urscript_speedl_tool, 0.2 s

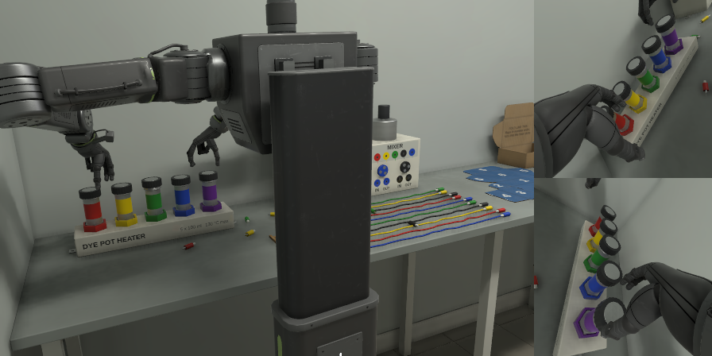R -206 311 1335, 1 100 0, -99 1 15, 68, tips 13 -1 105, 20 79 106, 5 80 105, -8 34 55, -18 33 50. L -441 296 1112, 0 100 -1, 1 -1 -100, 68, tips 13 1 105, 20 -79 105, 6 -80 105, -8 -34 55, -18 -33 50. Base. Camera 528, -1 27 96, 100 4 0

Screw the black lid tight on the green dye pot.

speedl(in_tool([-0.036, -0.010, 0.061, -0.03, 0.00, -0.64]), a=5) # right
rq_move(41) # right
set_thumb([0.000, 0.000, 0.000]) # right
set_index([0.000, 0.000, 0.000]) # right
set_middle([0.000, 0.000, 0.000]) # right
set_ring([0.000, 0.000, 0.000]) # right
set_little([0.000, 0.000, 0.000]) # right
speedl(in_tool([0.064, -0.121, 0.005, 0.01, 0.01, -0.71]), a=5) # left
rq_move(40) # left
set_thumb([0.000, 0.000, 0.000]) # left
set_index([0.000, 0.000, 0.000]) # left
set_middle([0.000, 0.000, 0.000]) # left
set_ring([0.000, 0.000, 0.000]) # left
set_little([0.000, 0.000, 0.000]) # left
set_base([0.000, 0.000, 0.00])
